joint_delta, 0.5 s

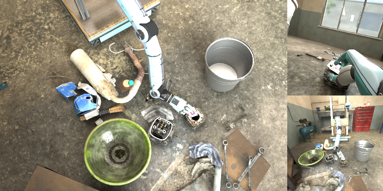R joints -7 109 -22 47 -16 -63 51, 1093 22 64, 51 52 -68, 79 3 62, 14, tips 15 32 124, 15 78 125, 6 43 75, -10 40 66, -21 39 60. Torso joints 153. Camera 1503 -501 1799, -34 17 -92, 54 84 -4

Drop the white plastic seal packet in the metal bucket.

R501500499492498507503493t500507500i500499500m500500500r499500500l500500500
